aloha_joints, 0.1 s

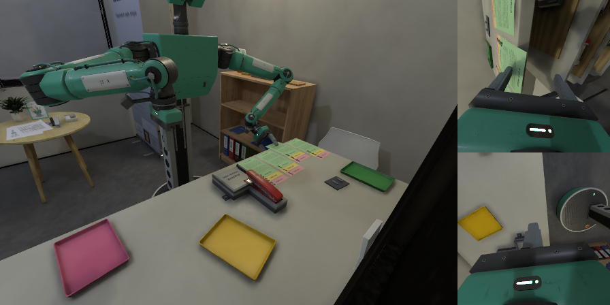R joints 76 58 -69 101 84 -100 131, 583 -351 1071, -1 0 -100, -100 -1 1, 0. L joints 66 56 -123 122 -21 -69 27, 500 270 832, 84 -1 -54, -54 0 -84, 90. Torso joints 708. Base. Camera 1116 -569 1361, -66 57 -49, 64 77 4
[1.144, 0.975, -2.154, 2.127, -0.371, -1.207, 0.469, 0.82, 1.322, 1.004, -1.206, 1.765, 1.470, -1.750, 2.292, 0.00, 0.708, 0.000, 0.000, 0.000]

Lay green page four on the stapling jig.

[1.122, 0.986, -2.142, 2.145, -0.466, -1.264, 0.479, 0.82, 1.322, 1.005, -1.206, 1.767, 1.471, -1.750, 2.293, 0.00, 0.708, 0.000, 0.000, 0.000]
